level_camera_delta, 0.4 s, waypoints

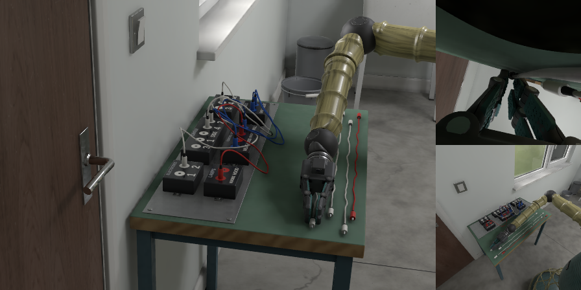R 236 773 1392, -18 31 -93, 98 1 -19, 12. Camera 802, 1 40 92, 100 -2 0

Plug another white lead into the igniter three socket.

R500487500500500500488
